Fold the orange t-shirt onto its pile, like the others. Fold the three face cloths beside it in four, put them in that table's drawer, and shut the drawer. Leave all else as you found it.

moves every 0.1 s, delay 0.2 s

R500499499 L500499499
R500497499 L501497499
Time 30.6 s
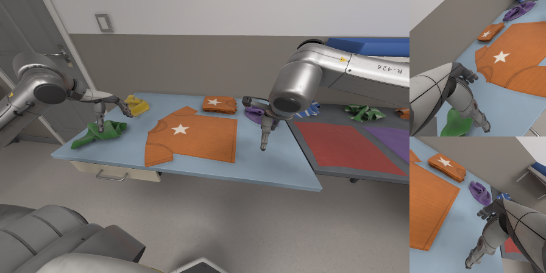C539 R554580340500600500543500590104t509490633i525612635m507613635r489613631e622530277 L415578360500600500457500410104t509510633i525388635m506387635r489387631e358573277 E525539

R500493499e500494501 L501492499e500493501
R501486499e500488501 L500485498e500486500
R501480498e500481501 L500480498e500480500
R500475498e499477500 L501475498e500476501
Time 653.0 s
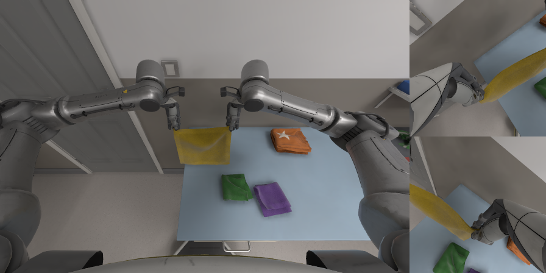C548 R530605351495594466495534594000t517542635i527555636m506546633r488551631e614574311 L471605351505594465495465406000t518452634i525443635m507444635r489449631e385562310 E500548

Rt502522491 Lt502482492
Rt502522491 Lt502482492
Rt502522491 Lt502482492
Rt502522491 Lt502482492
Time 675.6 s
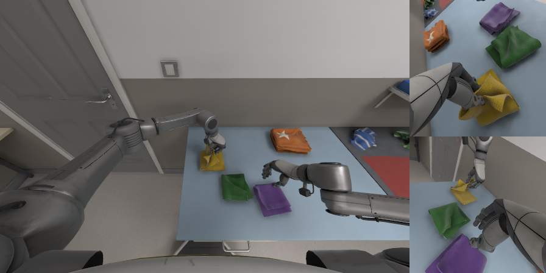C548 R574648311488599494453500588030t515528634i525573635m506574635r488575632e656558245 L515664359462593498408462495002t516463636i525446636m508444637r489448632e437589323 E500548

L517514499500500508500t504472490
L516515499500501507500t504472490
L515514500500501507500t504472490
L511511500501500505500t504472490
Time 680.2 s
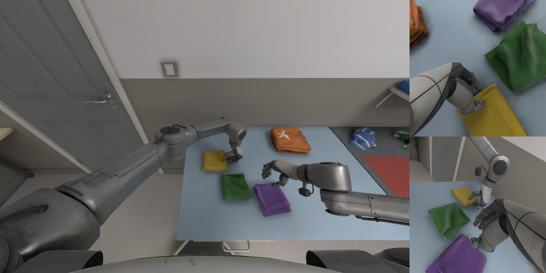C548 R574648311488599494453500588030t515528634i525573635m506574635r488575632e655559245 L536677353445584497416445496024t515470634i524429635m506430635r488429631e473591316 E500548

L510493495501500497500
L508494497500500497500
L506495498e506494499
L503496498500500499500
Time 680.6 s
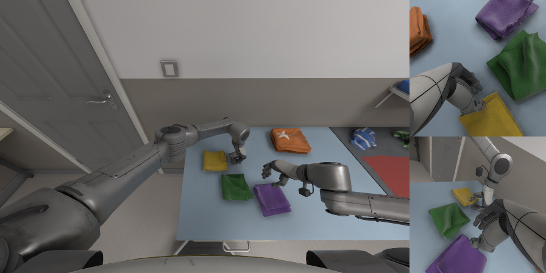C548 R574648311488599494453500588030t515528634i525573635m506574635r488575632e655559245 L540675351449586497414449496024t515470634i524429635m506430635r488429631e473590316 E500548

hold
hold
hold
hold
L496492499500500496500t500502500i500498500m500497500r500498500
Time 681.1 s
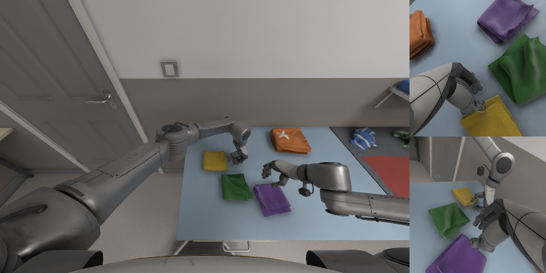C548 R574648311488599494453500588030t515528634i525573635m506574635r488575632e655559245 L541674351450586497414449496024t515470634i524429635m506430635r488429631e474589317 E500548

L493484500501500493500t499506500i500495500m500494500r500494500
L489478502501499489500t499509500i500491500m500491500r500491500
L485477502500499486500t499509500i500491500m500491500r500491500
L481482502500500485500
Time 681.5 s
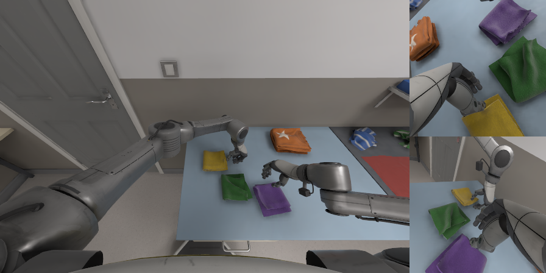C548 R574648311488599494453500588030t515528634i525573635m506574635r488575632e655559245 L539669352458591498410458495034t514475634i524424635m506424635r488423631e463588321 E500548

L478489502500500485500
L474494503500500486500
L469495504500501486500
L466497503500501485500
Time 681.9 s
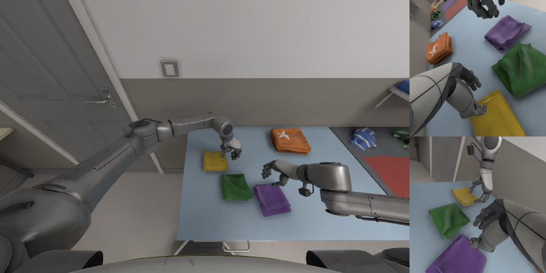C548 R574648311488599494453500588030t515528634i525573635m506574635r488575632e656559245 L532664353478598499403478495046t514480634i524418635m507418635r488418631e442591322 E500548

L464498503500501485500
L465500503500501486500
L468501502500500487500
L471506501500500487500
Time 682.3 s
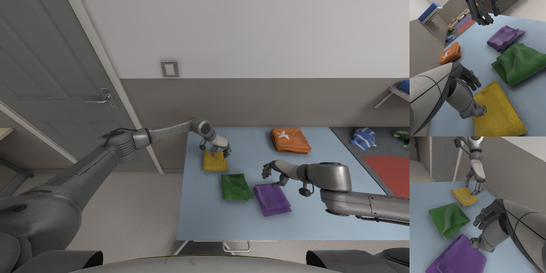C548 R575648311488599494453500588030t515528634i525573635m506574635r488575632e656558245 L519663355499600500400499496046t514480634i524418635m507418635r488417631e421599315 E500548

L473511501501501488500
L473518501501501489500
L475522501500501489500
L480521500500500491500
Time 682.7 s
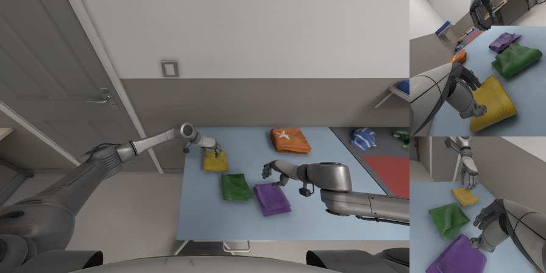C548 R575648311488599494453500588030t515528634i525573635m506574635r488575632e656558245 L509666356515599500401515497046t514480634i524418635m507418635r488417631e412606308 E500548

L486516500500500494500
L493508500
L498502499500500499500
hold
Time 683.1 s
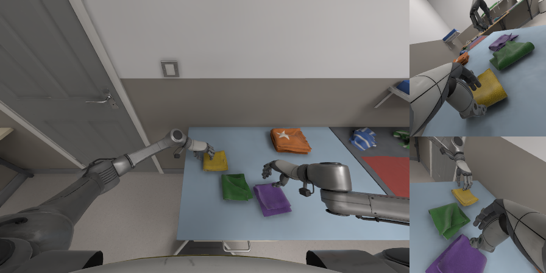C548 R575648311488599494453500588030t515528634i525573635m506574635r488575632e656558245 L503674356526597500404526498046t514480634i524418635m507418635r488417631e409616298 E500548

hold
L499500499
L500502499
L501505499
L501506499
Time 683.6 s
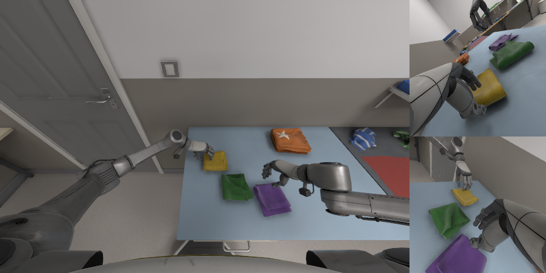C548 R575648311488599494453500588030t515528634i525573635m506574635r488575632e656558245 L503675356526596500404526498046t514480634i524418635m507418635r488417631e409616298 E500548

L500507499501501500500
L500507499
L501507499
L501506499
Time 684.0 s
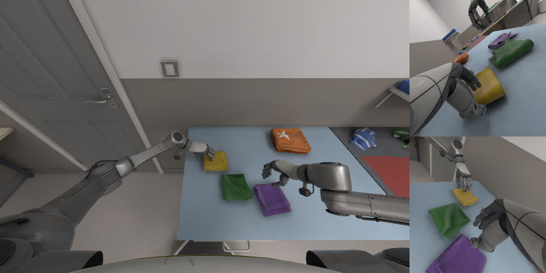C548 R575648311488599494453500588030t515528634i525573635m506574635r488575632e656558245 L503677356526596500404526498046t514480634i524418635m507418635r488417631e410617297 E500548

L500505499
L500503499
L500501499
hold
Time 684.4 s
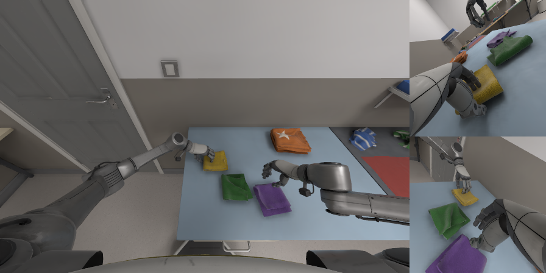C548 R575648311488599494453500588030t515528634i525573635m506574635r488575632e656558245 L504680356526596500404526499046t514480634i524418635m507418635r488417631e412619297 E500548

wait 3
L500501499t501496500i500503500m500503500r500504500
L501501499500500499500t501494500i500504500m500505500r500505500
L502501499500500498500r500505500
L502500500501500497500t501496500i500504500m500505500r500505500
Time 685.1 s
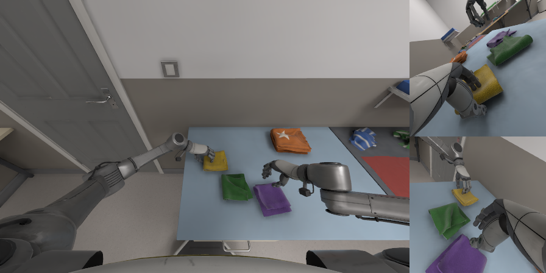C548 R575648311488599494453500588030t515528634i525573635m506574635r488575632e656559245 L504680356526597500403526499045t514480634i524419635m507419635r488418631e412619297 E500548

L501500499501500497500t501496500i500504500m500505500r500505500
L501500499500500496500m500505500r500505500
L501500499500500496500t501496500i500504500m500505500r500505500
L501500499500500496500t501496500i500504500m500505500r500505500
